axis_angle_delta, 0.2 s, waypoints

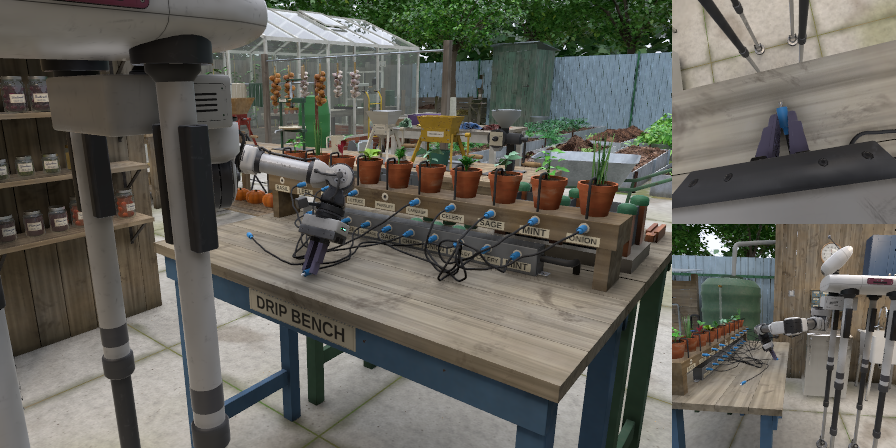R 534 36 25, -49 0 -87, -2 100 1, 12. Base. Camera -272 -782 438, 71 65 -26, 67 -74 -1

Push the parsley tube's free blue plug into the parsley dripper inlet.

position: 0.6 0.0 3.2; rotation: 0.00 0.00 1.00 4.0; gripper: 0.0
base: 0.0 0.0 0.0
